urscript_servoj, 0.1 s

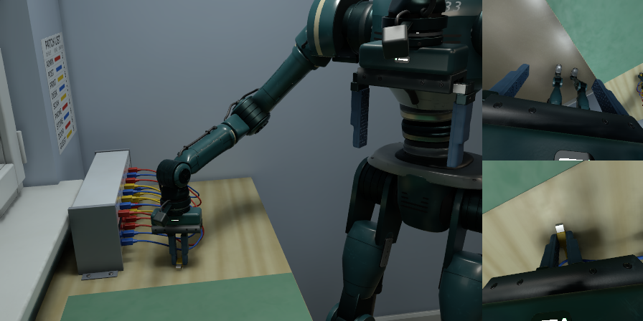R joints 15 41 -24 76 47 -76 -33, 435 -389 17, 6 5 -100, 65 -76 0, 14. L joints 106 34 -93 81 102 -97 47, 524 181 426, 0 0 -100, 0 -100 0, 110. Torso joints 484. Base. Camera 1074 430 615, -68 -65 -33, -68 73 -4
servoj([0.2690, 0.7160, -0.4118, 1.3278, 0.8205, -1.3183, -0.5839]) # right
rq_move(223) # right
servoj([1.8478, 0.5936, -1.6296, 1.4133, 1.7834, -1.7017, 0.8275]) # left
rq_move(0) # left
set_torso([0.484])
set_base([0.000, 0.000, 0.0000])

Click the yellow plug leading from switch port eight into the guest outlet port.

servoj([0.2282, 0.7428, -0.3782, 1.4344, 0.8161, -1.3674, -0.4595]) # right
rq_move(254) # right
servoj([1.8485, 0.5952, -1.6293, 1.4162, 1.7835, -1.7016, 0.8288]) # left
set_base([0.000, 0.000, -0.0004])
